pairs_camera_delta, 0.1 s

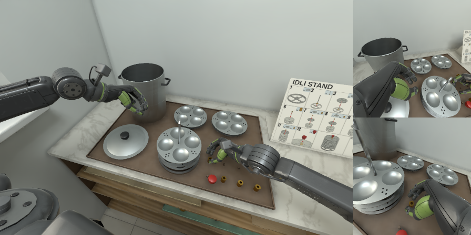R 138 157 598, -47 62 62, 9 -67 74, 24, tips 15 27 125, 24 66 126, 6 67 126, -10 40 66, -21 39 59. L -124 -28 532, 58 68 46, -21 66 -72, 12, tips 15 -33 124, 24 -60 125, 6 -61 125, -10 -40 66, -22 -39 59. Base. Camera 1440, 0 -73 -68

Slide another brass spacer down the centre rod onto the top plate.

R: position x=+2 y=+5 z=+7 rotation rx=+0.0 ry=+0.0 rz=+0.1 grip=+1 thumb thumb_x=+0 thumb_y=+0 thumb_z=+0 index index_x=+0 index_y=+0 index_z=+0 middle middle_x=+0 middle_y=+0 middle_z=+0 ring ring_x=+0 ring_y=+0 ring_z=+0 little little_x=+0 little_y=+0 little_z=+0 | L: position x=+0 y=+0 z=+0 grip=+1 thumb thumb_x=+0 thumb_y=+0 thumb_z=+0 index index_x=+0 index_y=+0 index_z=+0 middle middle_x=+1 middle_y=-1 middle_z=+0 ring ring_x=+0 ring_y=+0 ring_z=-1 little little_x=+0 little_y=+0 little_z=+0 | base forward=+0 left=+0 turn_left=+0.0
